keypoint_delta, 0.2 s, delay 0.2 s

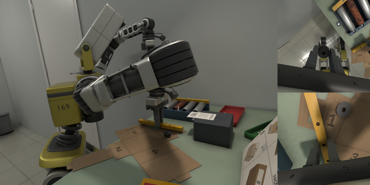R 61 274 616, 0 100 0, -58 0 -82, 18. L 65 31 898, 0 100 0, 3 0 -100, 26. Base. Camera 301, -2 21 98, 100 9 0

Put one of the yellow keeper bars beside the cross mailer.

R500510501497500495503500504 L500500500500500504500500495 B500500500
